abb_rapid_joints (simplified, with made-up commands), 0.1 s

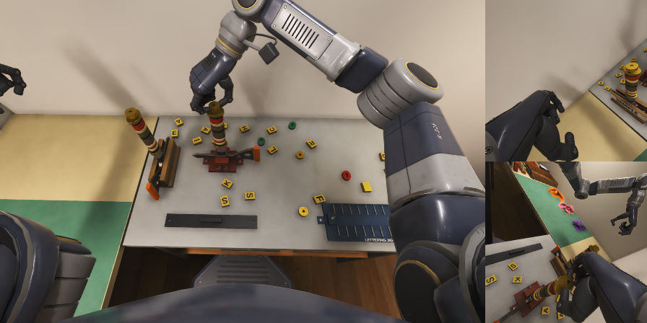R joints 6 86 -72 61 110 -88 -63, 469 78 1020, 0 -1 -100, -49 87 -1, 11, tips 16 28 106, 17 65 108, 7 44 67, -10 40 60, -21 40 54. L joints 85 75 -46 83 84 -97 -18, 419 499 1078, -1 -9 -100, -98 18 0, 26, tips 16 -19 107, 16 -75 108, 6 -44 74, -10 -40 66, -21 -39 59. Torso joints 559. Base. Head 1 60. Camera 100 4 1404, 50 1 -87, 2 -100 0
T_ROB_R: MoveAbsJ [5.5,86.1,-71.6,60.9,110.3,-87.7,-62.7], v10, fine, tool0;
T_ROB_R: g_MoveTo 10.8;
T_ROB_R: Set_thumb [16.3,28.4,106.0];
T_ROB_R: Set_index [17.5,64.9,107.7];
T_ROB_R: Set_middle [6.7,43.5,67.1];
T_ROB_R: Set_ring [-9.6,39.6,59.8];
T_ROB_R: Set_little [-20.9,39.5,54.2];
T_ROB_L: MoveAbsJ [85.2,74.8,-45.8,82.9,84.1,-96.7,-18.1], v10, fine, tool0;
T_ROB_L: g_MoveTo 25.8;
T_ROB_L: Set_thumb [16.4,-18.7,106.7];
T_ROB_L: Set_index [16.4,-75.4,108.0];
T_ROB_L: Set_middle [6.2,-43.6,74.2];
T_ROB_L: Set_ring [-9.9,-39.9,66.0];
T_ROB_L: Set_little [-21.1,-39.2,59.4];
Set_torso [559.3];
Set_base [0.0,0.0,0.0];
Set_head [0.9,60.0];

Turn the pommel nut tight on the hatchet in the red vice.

T_ROB_R: MoveAbsJ [14.1,86.5,-75.2,76.3,103.0,-72.2,-33.7], v800, fine, tool0;
T_ROB_R: g_MoveTo 0.0;
T_ROB_R: Set_thumb [17.4,34.1,103.6];
T_ROB_R: Set_index [18.8,56.4,104.4];
T_ROB_R: Set_middle [6.7,43.5,65.4];
T_ROB_R: Set_ring [-9.7,40.2,58.0];
T_ROB_R: Set_little [-20.7,39.5,52.5];
T_ROB_L: MoveAbsJ [85.2,74.9,-45.8,82.8,84.1,-96.7,-18.2], v10, fine, tool0;
T_ROB_L: g_MoveTo 25.4;
T_ROB_L: Set_thumb [16.2,-19.1,107.5];
T_ROB_L: Set_index [16.8,-75.4,108.1];
T_ROB_L: Set_middle [6.2,-43.7,73.9];
T_ROB_L: Set_ring [-9.9,-39.8,66.0];
T_ROB_L: Set_little [-20.8,-39.3,59.4];
Set_base [0.0,0.1,0.0];
